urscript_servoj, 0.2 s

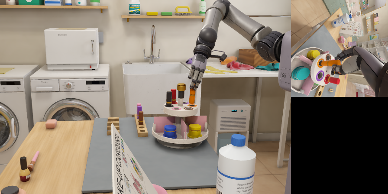R joints 149 52 33 127 -87 -28 2, 459 -99 221, 28 -13 -95, 50 87 2, 13, tips 13 27 104, 20 52 105, 5 53 105, -8 36 47. Torso joints 833. Base. Camera 1023 927 486, -33 -91 -26, -94 34 1
servoj([2.5937, 0.8991, 0.5713, 2.2189, -1.5166, -0.4969, 0.0416])
rq_move(213)
set_thumb([0.013, 0.027, 0.104])
set_index([0.020, 0.052, 0.105])
set_middle([0.005, 0.053, 0.105])
set_ring([-0.008, 0.036, 0.047])
set_torso([0.833])
set_base([0.000, 0.000, 0.0000])

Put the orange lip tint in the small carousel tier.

servoj([2.5760, 0.9185, 0.5813, 2.2030, -1.4589, -0.4999, -0.0131])
rq_move(254)
set_thumb([0.012, 0.037, 0.101])
set_index([0.019, 0.047, 0.104])
set_middle([0.005, 0.049, 0.103])
set_base([0.000, 0.000, -0.0001])
